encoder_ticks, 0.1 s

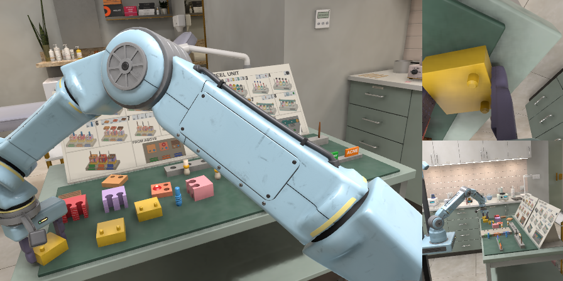R joints -35 52 22 75 -39 67 4, 489 456 25, 1 0 -100, -63 78 0, 53. Torso joints 489. Camera -77 265 409, 89 -30 -34, -34 -94 -7
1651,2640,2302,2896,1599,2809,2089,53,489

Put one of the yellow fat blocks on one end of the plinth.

1652,2635,2302,2896,1599,2815,2085,45,489
